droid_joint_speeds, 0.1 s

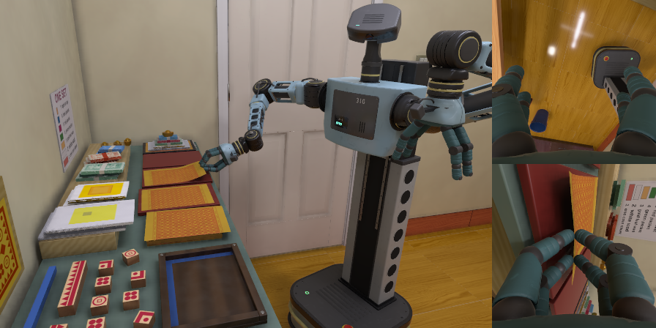R joints 84 82 -121 127 -13 -61 111, 507 -371 -3, 88 -26 -40, 38 -11 92, 0, tips 19 -7 132, 19 9 132, -19 7 133, -19 -8 133. L joints 11 113 8 103 -63 103 -75, 367 435 235, 0 0 -100, 0 -100 0, 112, tips 19 66 131, 19 -66 131, -19 -66 131, -19 66 131. Torso joints 623. Base. Camera 1050 810 472, -50 -80 -34, -85 53 1

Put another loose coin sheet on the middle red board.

[0.01, 0.00, -0.01, 0.00, 0.01, 0.00, 0.00, 1.00, 0.000, 0.000, 0.000, 0.000, 0.000, 0.000, 0.000, 0.000, 0.000, 0.000, 0.000, 0.000, -0.01, 0.01, 0.01, -0.01, 0.00, 0.00, 0.00, 0.00, 0.000, 0.000, 0.000, 0.000, 0.000, 0.000, 0.000, 0.000, 0.000, 0.000, 0.000, 0.000, -0.001, 0.000, 0.000, 0.00]
